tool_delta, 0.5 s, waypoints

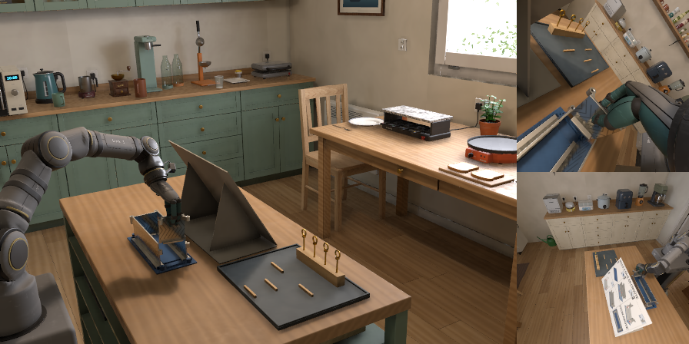R -256 584 1363, 0 100 -6, 62 -5 -78, 0, tips 12 31 105, 18 45 105, 3 42 106. Base. Camera 716, -1 31 95, 100 4 0

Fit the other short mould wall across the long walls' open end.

R495498550506511501499t499506498i500497499m500496498 B500500500
